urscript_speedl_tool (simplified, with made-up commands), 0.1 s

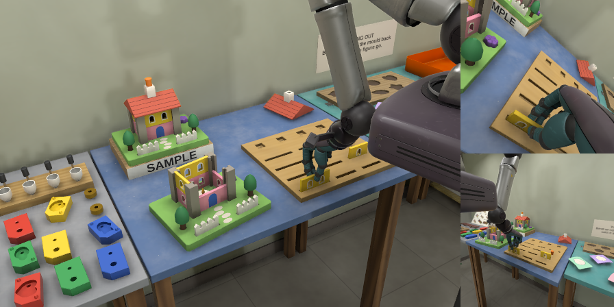R 190 635 917, 0 100 0, -47 0 88, 4, tips 15 37 125, 24 55 126, 7 56 125, -10 40 63, -21 39 57. Base. Camera 671, -2 52 85, 100 4 0

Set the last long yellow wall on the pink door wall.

speedl(in_tool([0.009, 0.006, -0.090, 0.00, 0.00, 0.00]), a=5)
rq_move(255)
set_thumb([0.000, 0.000, 0.000])
set_index([0.000, 0.000, 0.000])
set_middle([0.000, 0.000, 0.000])
set_ring([0.000, -0.001, -0.009])
set_little([0.000, 0.011, -0.007])
set_base([0.000, 0.000, 0.00])
